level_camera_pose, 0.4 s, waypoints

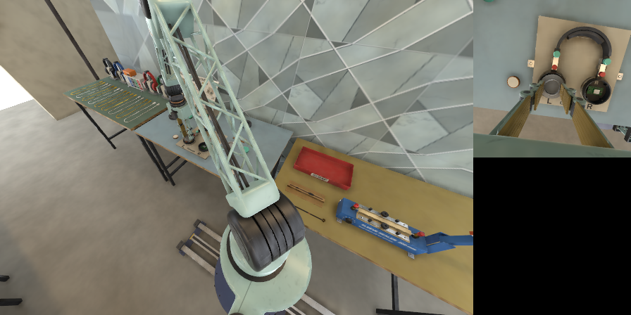R -341 719 841, 0 100 0, 86 0 -51, 46. Base. Camera 792, 0 75 66, 100 0 0
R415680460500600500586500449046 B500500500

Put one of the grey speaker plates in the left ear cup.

R415682460500600500586500449042
